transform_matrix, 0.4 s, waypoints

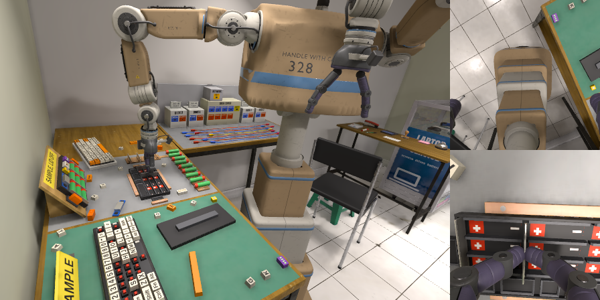R -3 -539 27, -4 -2 -100, 91 42 -4, 0, tips 0 -8 145, 0 6 146. L 283 -26 380, 0 0 -100, 0 -100 0, 126, tips 0 75 146, 0 -74 147. Base. Camera 827 -379 482, -91 14 -38, 10 99 11
right matrix: -0.419 0.907 -0.040 -0.003 0.908 0.419 -0.020 -0.539 -0.001 -0.045 -0.999 0.027; gripper: 0.000; thumb: 0.000 -0.008 0.145; index: 0.000 0.006 0.146
left matrix: 1.000 0.000 -0.002 0.283 0.000 -1.000 0.002 -0.026 -0.002 -0.002 -1.000 0.380; gripper: 0.126; thumb: 0.000 0.075 0.146; index: 0.000 -0.074 0.147
base: 0.000 0.000 0.000

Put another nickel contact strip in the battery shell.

right matrix: -0.419 0.907 -0.040 -0.002 0.908 0.419 -0.020 -0.539 -0.001 -0.045 -0.999 0.027; gripper: 0.009; thumb: 0.000 -0.014 0.145; index: 0.000 0.012 0.146
left matrix: 1.000 0.000 -0.001 0.283 0.000 -1.000 0.001 -0.026 -0.001 -0.001 -1.000 0.380
